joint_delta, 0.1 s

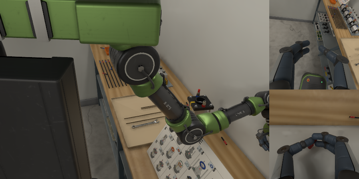R joints 69 29 78 -40 -94 -100, 221 -791 1034, 4 -10 -99, 90 44 -1, 0, tips 0 -8 129, 12 3 130, -12 8 131. L joints 43 -16 133 70 -97 63, 448 321 1132, 77 -2 -64, 13 -97 19, 24, tips 0 21 145, 12 -20 147, -12 -20 147. Torso joints 768. Base. Camera -486 -265 1780, 83 6 -55, 7 -100 1

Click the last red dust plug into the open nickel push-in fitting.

R475471606516432595500t500501499i500500499m500496497 L464508468527527483501t500500500i500500500m500501500 B500500500
